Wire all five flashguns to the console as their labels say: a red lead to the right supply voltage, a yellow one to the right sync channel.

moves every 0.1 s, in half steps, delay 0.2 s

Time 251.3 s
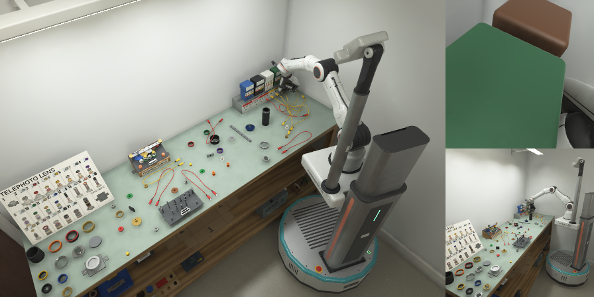C545 R593812691470595506581522554000t523552654i527583657m510564589r486561580l469559572e619698575

R547408433496500498500i499503500m499500508r500498506l501498504
R550404427m500500508l501498507
R548408428497498499500m500500503r500498505l501499506
R542422436m500500503
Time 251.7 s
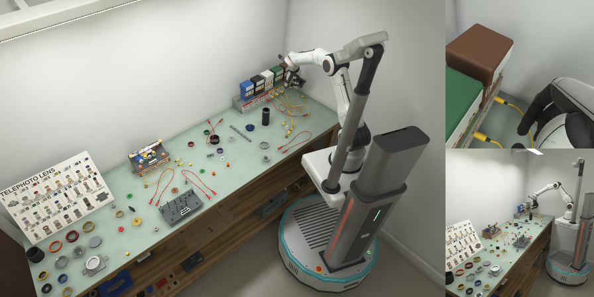C545 R602793678471595506581522554006t524548654i525587657m509563598r486558586l469557578e626682560

R535436448498500501500m500500503r500499504
R527452461r500500503l501500501
R521462470500500500500m500499502r500501502
R511480483m500499502
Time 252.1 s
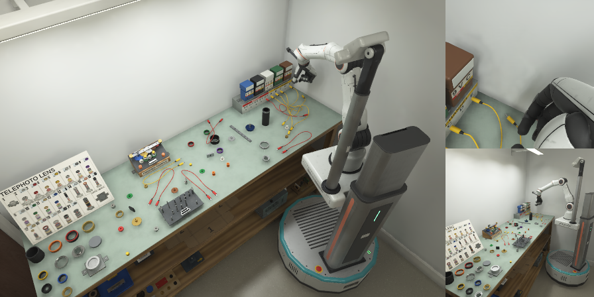C545 R610778666470595506581522555006t524547654i525587657m509563603r486556592l470556584e632673545

hold
hold
hold
R501498497 B500501500
